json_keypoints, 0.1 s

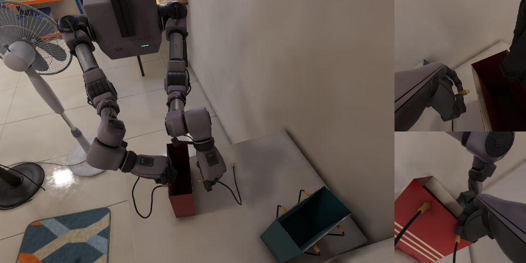R 724 42 971, 26 29 -92, 12 94 33, 0, tips 15 38 124, 21 49 125, 5 51 124, -12 42 56, -28 39 51. L 756 160 948, -1 -4 -100, -99 -17 1, 0, tips 15 -37 107, 21 -54 110, 5 -45 63, -12 -43 55, -28 -40 51. Base. Camera 1053 64 1615, -60 15 -78, 26 97 -2
{"right": {"points": [692.4, 6.5, 1081.5, 722.5, 32.4, 967.8, 724.8, 51.1, 974.4], "thumb": [14.5, 38.4, 123.8], "index": [20.6, 49.4, 124.8], "middle": [5.0, 50.9, 124.1], "ring": [-11.7, 41.9, 56.3], "little": [-27.6, 39.3, 51.1]}, "left": {"points": [756.5, 164.9, 1068.1, 745.9, 158.4, 948.3, 765.7, 161.8, 948.1], "thumb": [15.2, -36.6, 107.4], "index": [21.5, -53.7, 109.6], "middle": [5.0, -44.5, 62.6], "ring": [-11.8, -43.0, 55.4], "little": [-27.8, -40.5, 50.7]}, "base": [0.0, 0.0, 0.000]}

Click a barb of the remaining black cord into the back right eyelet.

{"right": {"points": [692.4, 8.2, 1080.4, 722.2, 34.3, 966.7, 724.6, 53.3, 973.4], "thumb": [20.1, 72.3, 105.8], "index": [19.7, 32.0, 116.0], "middle": [5.0, 36.4, 116.1], "ring": [-11.4, 41.1, 56.9], "little": [-27.3, 39.3, 51.1]}, "left": {"points": [756.3, 160.6, 1068.1, 745.7, 154.2, 948.3, 765.4, 157.4, 948.1], "thumb": [20.7, -54.9, 97.6], "index": [20.4, -34.6, 94.5], "middle": [5.0, -44.6, 62.5], "ring": [-11.7, -43.0, 55.4], "little": [-27.6, -40.6, 50.6]}, "base": [0.0, 0.1, 0.000]}
